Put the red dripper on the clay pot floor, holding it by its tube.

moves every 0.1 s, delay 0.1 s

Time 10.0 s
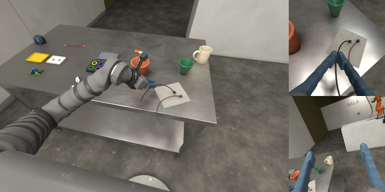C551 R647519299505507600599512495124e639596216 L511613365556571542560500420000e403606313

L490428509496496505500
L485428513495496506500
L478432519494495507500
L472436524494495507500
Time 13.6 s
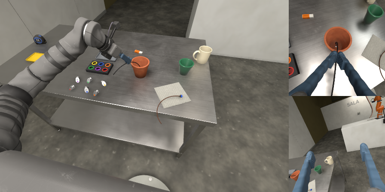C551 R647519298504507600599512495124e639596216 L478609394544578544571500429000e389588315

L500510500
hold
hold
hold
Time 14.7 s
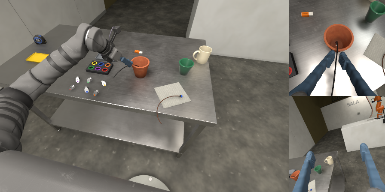C551 R647519298505507600599512495124e639596216 L478611394544578545571500429030e389589315

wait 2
L500496499500500500510
L499487499
L498476496500500500540
L495465493500500500540
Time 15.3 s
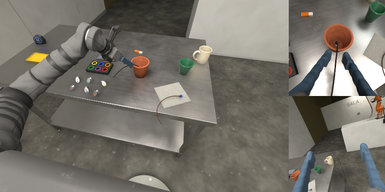C551 R647519298505507600599512495124e639596216 L478608393544578545571500429035e389588315

L491459487500500499540
L486455480500500499540
L482457475500500499540
L481462472501500499533
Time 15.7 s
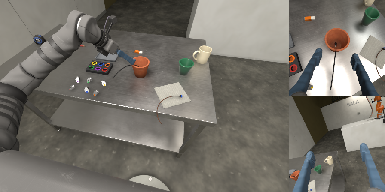C551 R647519298504507600599512495124e639596216 L474595388545577545571500429114e384581315

L482470474e481487488
L484478477
L489486483
hold
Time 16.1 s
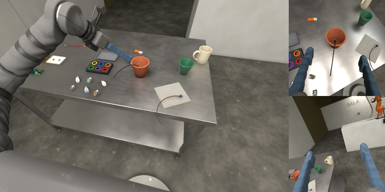C551 R647519299504507600599512495124e639596216 L469587381545577546571500430124e379577311

L497497495
hold
hold
hold
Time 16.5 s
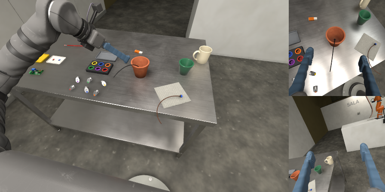C551 R647519298505507600599512495124e639596216 L469586380545577546571500429124e378577310

hold
hold
hold
hold
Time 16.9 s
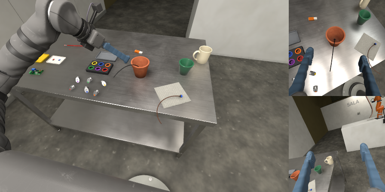C551 R647519298505507600599512495124e639596216 L469586380545577546571500429124e378577310

hold
hold
hold
hold
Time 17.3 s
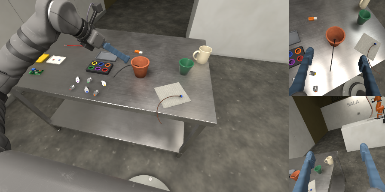C551 R647519298505507600599512495124e639596216 L469586380545577546571500429124e378577310

done
